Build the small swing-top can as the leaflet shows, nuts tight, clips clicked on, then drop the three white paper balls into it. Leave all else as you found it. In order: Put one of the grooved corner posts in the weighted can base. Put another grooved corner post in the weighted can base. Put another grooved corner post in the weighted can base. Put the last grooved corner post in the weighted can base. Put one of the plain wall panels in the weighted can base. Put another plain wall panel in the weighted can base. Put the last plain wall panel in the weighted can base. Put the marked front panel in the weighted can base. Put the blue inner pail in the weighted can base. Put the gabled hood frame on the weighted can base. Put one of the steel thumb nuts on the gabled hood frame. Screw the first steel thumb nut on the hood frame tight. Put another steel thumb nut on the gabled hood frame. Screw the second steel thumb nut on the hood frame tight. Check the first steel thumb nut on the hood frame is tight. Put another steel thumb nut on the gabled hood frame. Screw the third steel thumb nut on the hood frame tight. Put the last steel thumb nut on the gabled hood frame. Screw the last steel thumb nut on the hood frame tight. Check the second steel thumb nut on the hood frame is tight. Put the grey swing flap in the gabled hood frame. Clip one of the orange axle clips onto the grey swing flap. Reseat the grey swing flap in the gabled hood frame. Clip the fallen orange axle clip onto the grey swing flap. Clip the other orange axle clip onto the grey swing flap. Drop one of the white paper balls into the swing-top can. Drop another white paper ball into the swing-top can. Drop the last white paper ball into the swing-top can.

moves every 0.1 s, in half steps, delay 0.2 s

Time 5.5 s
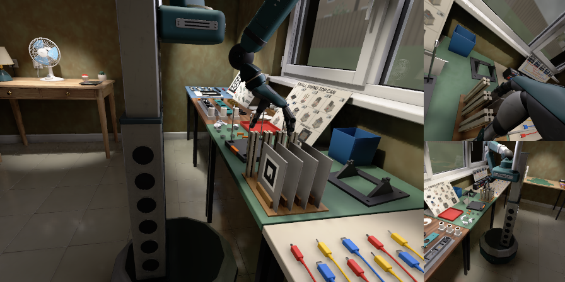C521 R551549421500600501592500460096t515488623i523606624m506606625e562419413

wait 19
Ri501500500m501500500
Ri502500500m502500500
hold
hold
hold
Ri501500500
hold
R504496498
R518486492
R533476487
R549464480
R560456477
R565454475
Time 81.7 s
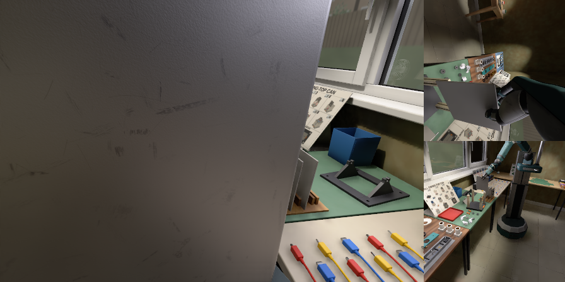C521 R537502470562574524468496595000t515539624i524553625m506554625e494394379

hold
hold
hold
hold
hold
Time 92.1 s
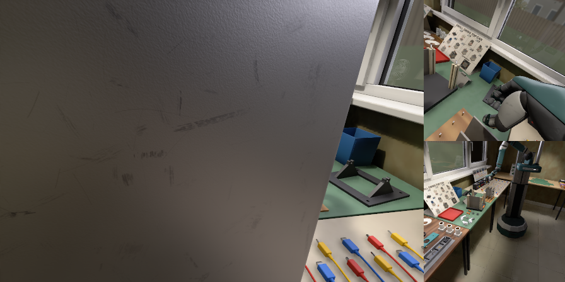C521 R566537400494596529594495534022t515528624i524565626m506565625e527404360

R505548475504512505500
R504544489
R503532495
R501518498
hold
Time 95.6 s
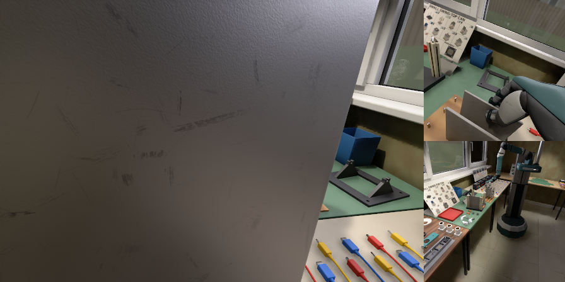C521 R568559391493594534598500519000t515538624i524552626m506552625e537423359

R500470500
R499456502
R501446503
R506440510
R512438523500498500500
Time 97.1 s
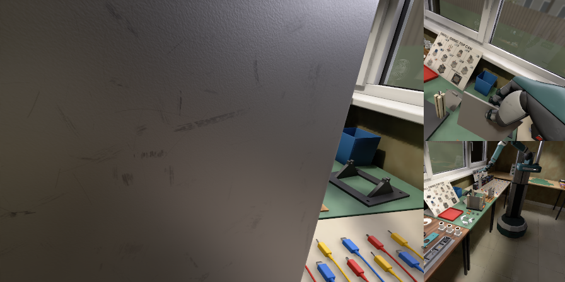C521 R583522418491594534596499528000t515538624i524551625m506552625e525399358

R529454554
R521468540
R511482520
R503492506501500498500
hold
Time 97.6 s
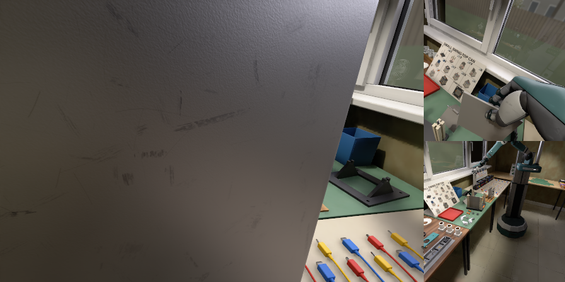C521 R593508436490594533595499532000t515538624i524551625m506552625e524401361

hold
hold
B507500500
B518500500
B531500500
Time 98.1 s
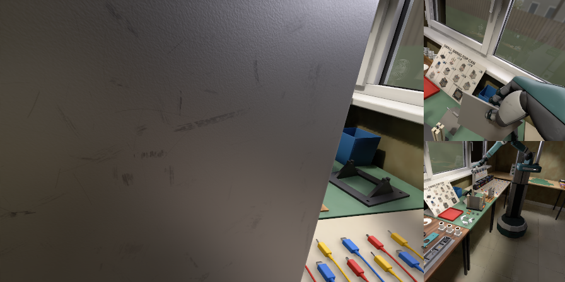C521 R593507437490594534595498532000t515538624i524551625m506553625e524401361

B542500500
B552500500
R500500500 B558500500
B562500500
B563500500
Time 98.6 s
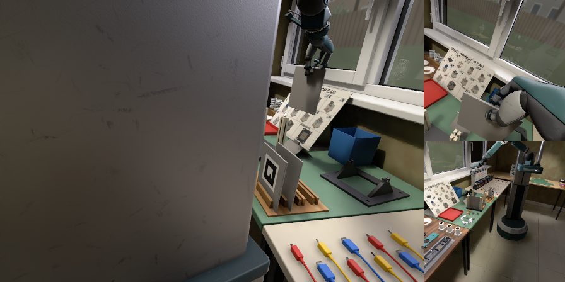C521 R585507453490593534595498532000t515538624i524551625m506553625e516401377

B561500500
B556500500
B549500500
B540500500
B528500500
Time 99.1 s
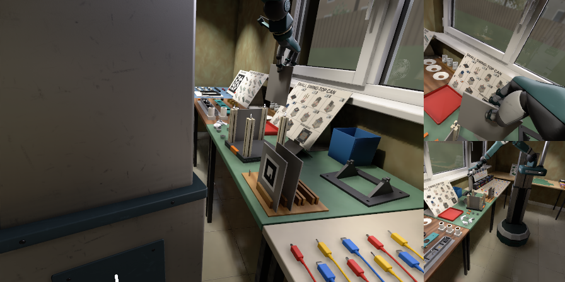C521 R571507480490594534595498532000t515538624i524551625m506553625e500401406

B515500500
hold
hold
hold
hold
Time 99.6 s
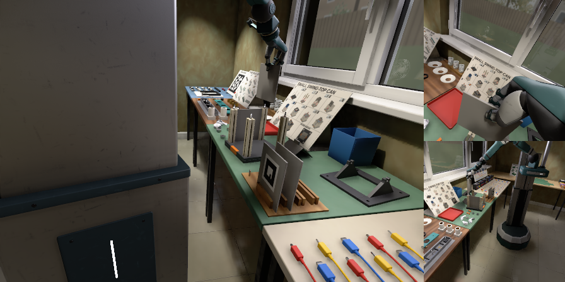C521 R563507494490594534595498532000t515538624i524551625m506553625e494401418

hold
hold
hold
hold
hold
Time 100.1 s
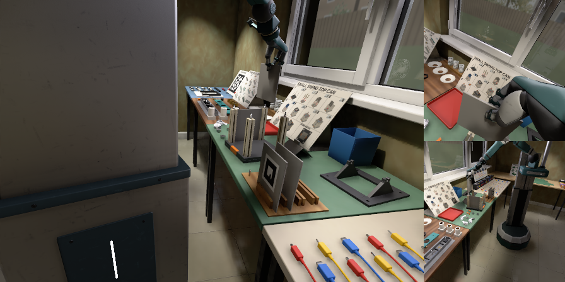C521 R563507493490594534595498532000t515538624i524551625m506553625e494401418

hold
hold
hold
R508498482500502500500
R518500462499504497500
R529500443499506497500
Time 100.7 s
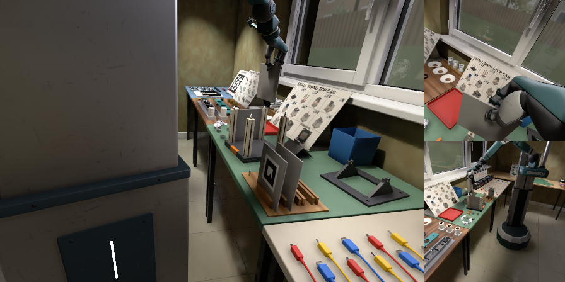C521 R563507493490594534595498532000t515538624i524551625m506553625e494401418

R533506436499508497500
R523518456499506497500
R508530482t502513495m500497498
R503534495
R501532498
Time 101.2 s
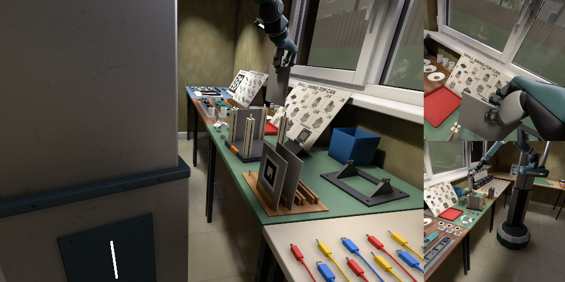C521 R570509481494594534596496527000t515538624i524551625m506553625e497399413

R501520498
hold
hold
hold
hold
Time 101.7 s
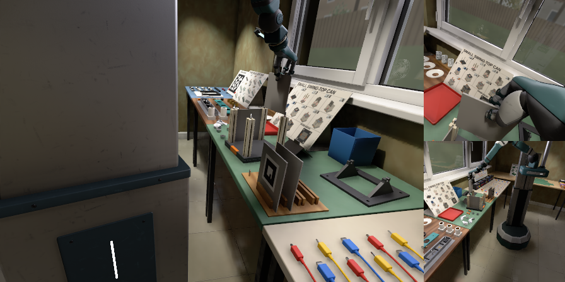C521 R570515480495594534596496527000t515538624i524551625m506554625e499403414

hold
hold
R500480493507506500500
R501464487512512500500
R502474485510510499500
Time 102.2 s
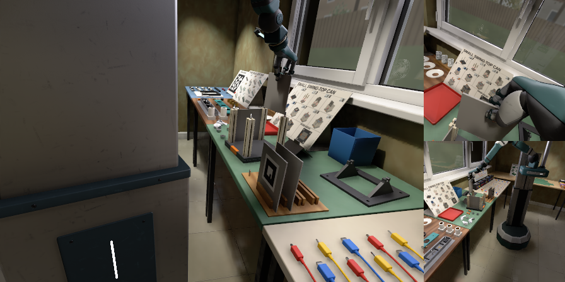C521 R570515480495594534596496527000t515538624i524551625m506554625e499403414

R501498491507506500500
R502518497
R501526498
R500516500
hold
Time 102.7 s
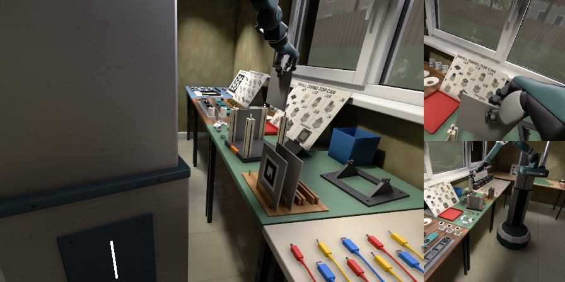C521 R571512478498591541598494519000t515538624i524551625m506554625e499401412

hold
hold
hold
hold
R498500499
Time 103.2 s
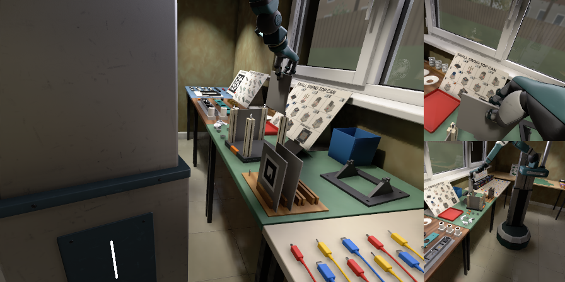C521 R571514478498591541598494519000t515538624i524551625m506554625e499402413

R498502499
R500506500
R500514500
R500522500
R500524500
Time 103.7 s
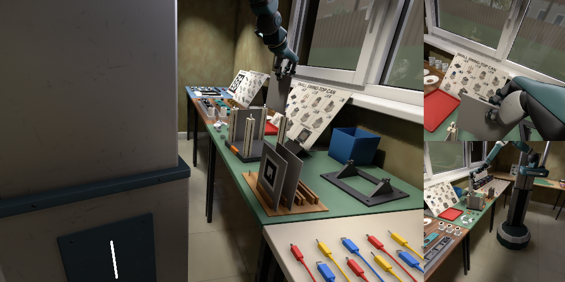C521 R571515478498591541598494519000t515538624i524551625m506554625e500403413

R500516500502502501500
R500504500
R498500499500500500500
hold
hold
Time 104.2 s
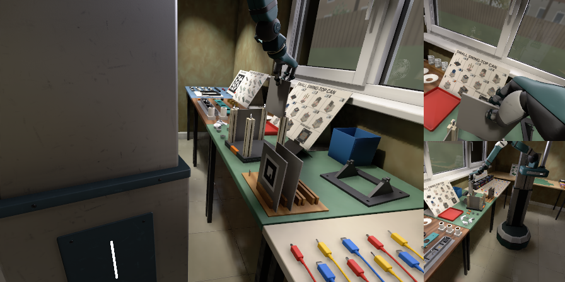C521 R571520478498591541598494518000t515538624i524551625m506554625e501406414

hold
R500498500
hold
Rt503512497m500495498
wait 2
R500520504496496500500
R498542511492490498500
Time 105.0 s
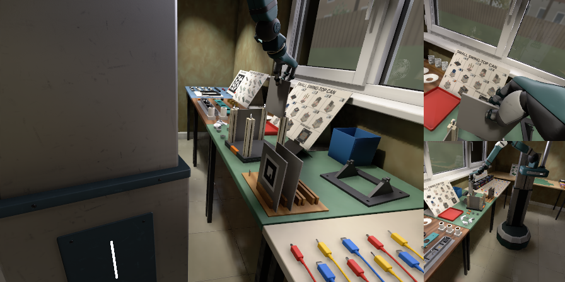C521 R571519478498591541598494519000t515538624i524551625m506554625e501406414

R497554512492490498500
R498556508492492498500
R498558503
R497560501
R498564499
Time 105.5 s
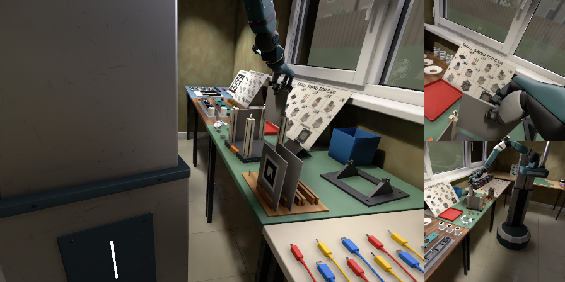C521 R570530480496593535596494526000t515538624i524552625m506554625e503414417

R500564500501500498500
R500562500
R500558500
R499544497
R499528497
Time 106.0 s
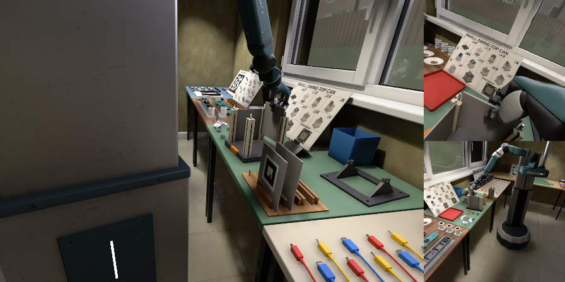C521 R570548480496594535596494526000t515538624i524552625m506553625e506429419

R500512500
hold
hold
R500502500
Rt501509497i498494498m500496499
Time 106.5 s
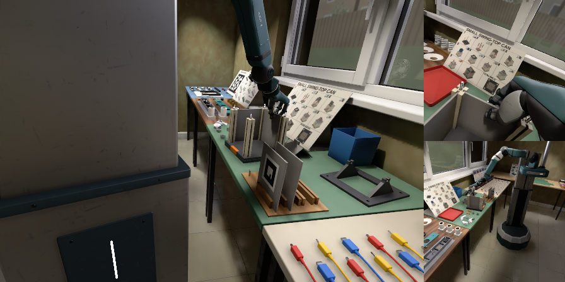C521 R570554480497593535596494526000t515538624i524552625m506553625e507435420

Rt500503499i499498499m500499499
Rt500499500i500501500m500501500
Rt500497500i500503500m500503500
Rt500495500i500505500m500505500
Rt500489500i501515500m500512500
Rt500492500i500511500m500510500
Rt500495500m500506500
hold
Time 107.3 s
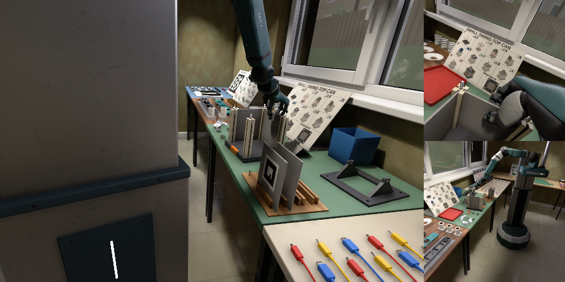C521 R570555480497594535596494526011t515533624i524558626m507559625e507435420

hold
R500496500i500499500
R500474500
R498450499
R488442497
R472446493503502502500
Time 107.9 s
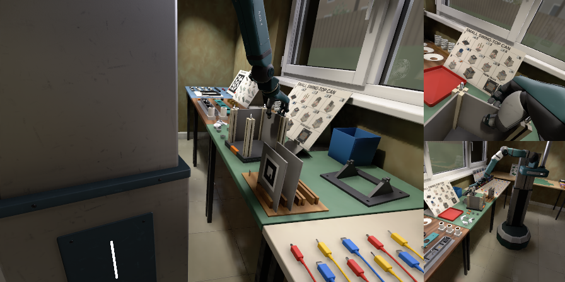C521 R570554480497594535596494526023t515528624i524566626m507565625e506433420

R441466487507504504500
R413490479509504505500
R399502479510504506500
R396504479512504507500
R396506479512502507500
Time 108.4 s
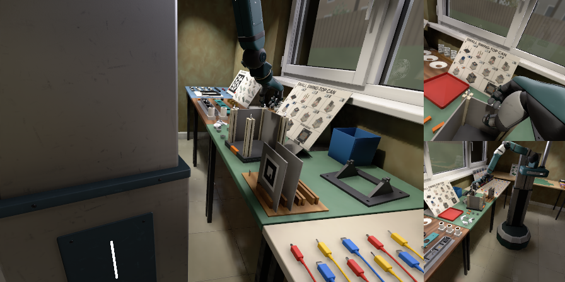C521 R558541477496592540597494524022t515528624i524565626m507565625e503418420

R395506478512502507500
R395506478511502509500
R400504481511500509500
R418504485509500505500
R442504489507498504500
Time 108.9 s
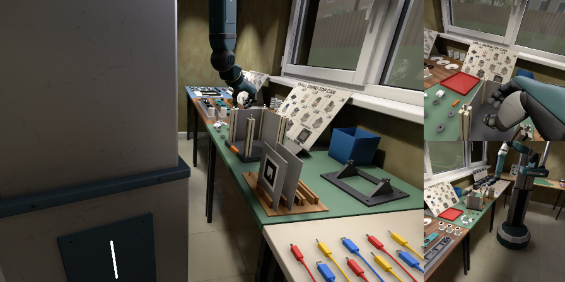C521 R530542470491586550598498521022t515528624i524565626m507565625e496413424

R465502496
R488502500501500503500
hold
R499500502
hold
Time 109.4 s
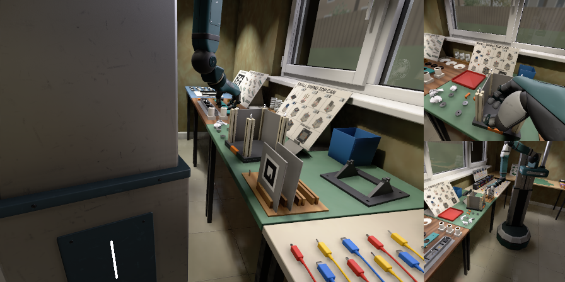C521 R517543468488583554598500521022t515528624i524565626m507565625e493413427

hold
B498500500
B491500500
B480500500
B469500500
B460500500
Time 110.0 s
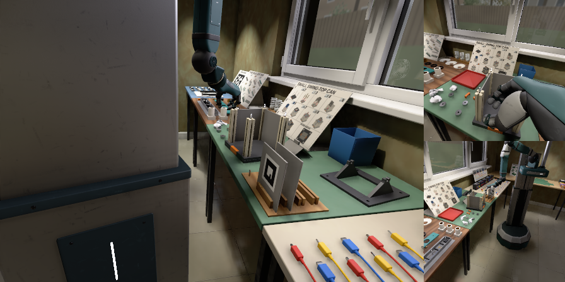C521 R517543467488583554598500521022t515528624i524565626m507565625e493413426

B452500500
B445500500
B439500500
B435500501
B433500501
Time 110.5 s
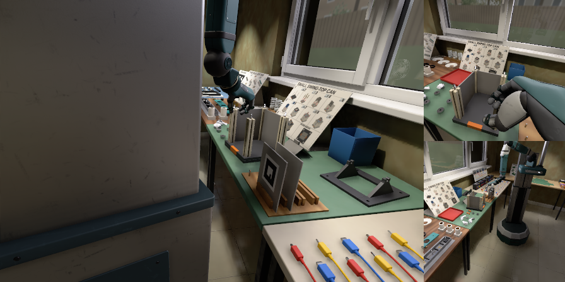C521 R528543446488583554598500521022t515528624i524565626m507565625e504413405

B433500500
B435500500
B438500500
B443500500
B450500500
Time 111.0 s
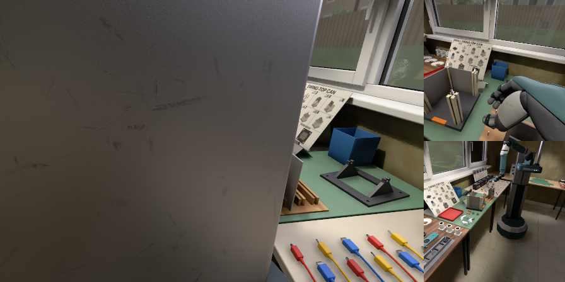C521 R543543418488583555598500521022t515528624i524565626m507565625e521413374

B458500500
B466500500
B476500500
B487500500
hold
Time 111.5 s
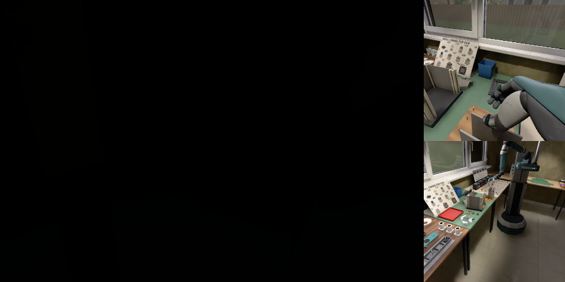C521 R557543392488583555598500521022t515528624i524565626m507565625e533413351

hold
hold
hold
hold
hold
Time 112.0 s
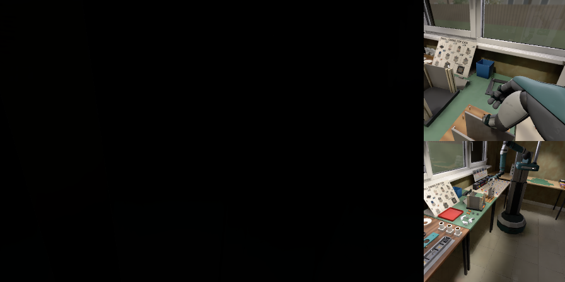C521 R558543389488583554598500521022t515528624i524565626m507565625e534413348

hold
hold
hold
R499532502504502500500
R498562503506504501500
